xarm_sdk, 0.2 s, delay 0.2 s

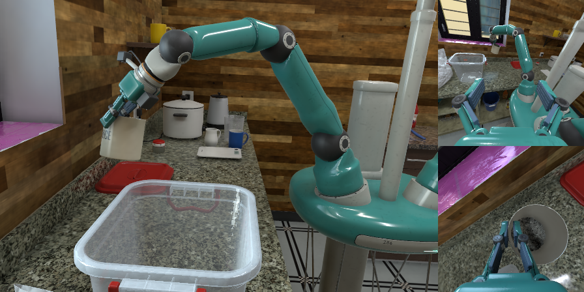R 267 -777 1158, -12 -67 -73, -86 44 -26, 8. L 347 115 1313, -33 -94 -9, -94 31 12, 96. Camera 1020 -512 1324, -96 -1 -27, -3 100 5
right.set_servo_cartesian([267.1, -776.6, 1158.2, -160.5, -38.9, -129.3])
right.set_gripper_position(73)
left.set_servo_cartesian([346.6, 115.3, 1312.6, 129.1, -81.3, -57.9])
left.set_gripper_position(850)

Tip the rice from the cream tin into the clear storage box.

right.set_servo_cartesian([351.1, -749.4, 1209.5, -143.9, -33.8, -144.1])
right.set_gripper_position(0)
left.set_servo_cartesian([346.3, 115.7, 1312.6, 129.2, -81.4, -58.0])
